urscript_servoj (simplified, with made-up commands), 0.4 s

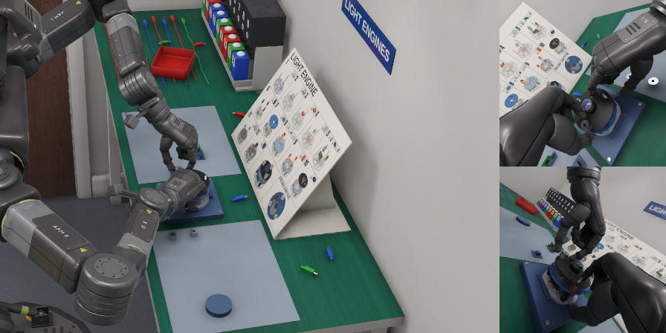R joints 98 61 -105 131 12 -23 73, 466 -73 61, 36 41 -84, 56 63 54, 29, tips 15 16 125, 15 77 125, 6 44 74, -10 40 66, -21 39 59. L joints 124 28 -109 120 67 -58 75, 460 7 86, 1 0 -100, -89 46 -1, 12, tips 15 -28 124, 16 -66 125, 6 -44 72, -10 -40 66, -22 -39 59. Torso joints 179. Base. Camera 164 -1469 1246, 24 76 -60, 97 -25 8
right: servoj([1.7098, 1.0610, -1.8376, 2.2801, 0.2022, -0.4060, 1.2730])
right: rq_move(178)
right: set_thumb([0.015, 0.016, 0.125])
right: set_index([0.015, 0.077, 0.125])
right: set_middle([0.006, 0.044, 0.074])
right: set_ring([-0.010, 0.040, 0.066])
right: set_little([-0.021, 0.039, 0.059])
left: servoj([2.1583, 0.4848, -1.9078, 2.0939, 1.1729, -1.0161, 1.3096])
left: rq_move(222)
left: set_thumb([0.015, -0.028, 0.124])
left: set_index([0.016, -0.066, 0.125])
left: set_middle([0.006, -0.044, 0.072])
left: set_ring([-0.010, -0.040, 0.066])
left: set_little([-0.022, -0.039, 0.059])
set_torso([0.179])
set_base([0.000, 0.000, 0.0000])

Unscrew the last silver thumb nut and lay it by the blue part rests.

right: servoj([1.7141, 1.0559, -1.8470, 2.2765, 0.2112, -0.4093, 1.2681])
right: rq_move(186)
right: set_thumb([0.015, 0.017, 0.125])
right: set_index([0.016, 0.072, 0.125])
left: servoj([2.1559, 0.4854, -1.9082, 2.0917, 1.1725, -1.0175, 1.3140])
left: rq_move(240)
left: set_thumb([0.015, -0.032, 0.124])
left: set_index([0.015, -0.062, 0.125])
left: set_middle([0.006, -0.043, 0.074])
left: set_little([-0.021, -0.039, 0.059])
set_base([0.000, 0.000, 0.0001])
